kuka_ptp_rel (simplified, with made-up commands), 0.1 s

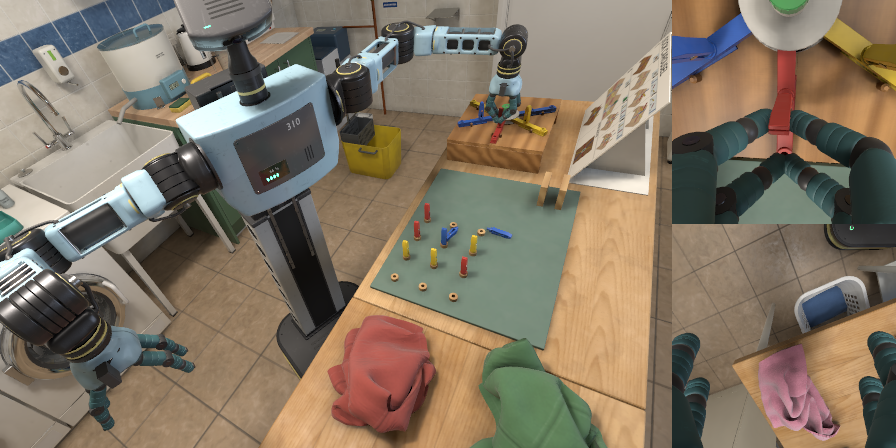R joints -51 85 69 114 -86 108 110, 360 -440 258, 0 0 -100, 0 100 0, 112, tips 19 -66 131, 19 66 131, -19 66 131, -19 -66 131. L joints 88 119 -93 87 -92 88 -8, 190 676 149, -7 2 -100, 91 40 -6, 5, tips 18 9 129, 19 -13 130, -19 -4 130, -19 5 130. Torso joints 724. Base. Camera 802 -257 776, -66 32 -68, 58 79 -19

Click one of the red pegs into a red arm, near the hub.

R: PTP_REL {A1 0.01, A2 0.04, A3 0.01, A4 0.04, A5 0.03, A6 0.01, A7 0.08}
L: PTP_REL {A1 -0.06, A2 -0.11, A3 -0.71, A4 -0.12, A5 0.09, A6 -0.75, A7 0.02}
L: GRIP(0.0)
